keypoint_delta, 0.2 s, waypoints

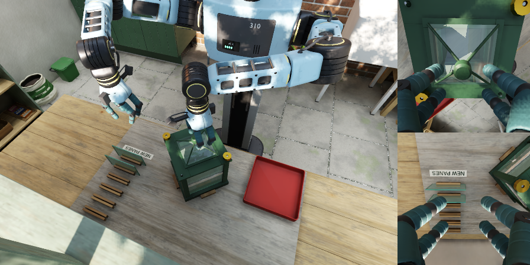R -257 508 458, 1 100 0, 93 0 -37, 42, tips 19 -29 131, 19 29 132, -19 29 132, -19 -29 132. L -23 552 394, 0 100 0, -38 0 92, 47, tips 19 31 131, 19 -32 131, -19 -32 131, -19 33 131. Camera 810, -4 80 59, 100 5 0

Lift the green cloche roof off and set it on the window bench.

R499501501509500497490500504t500508499i500490498m500490498r500510498 L500500500504501491496501509t500499500i500502500m500502500r500497500
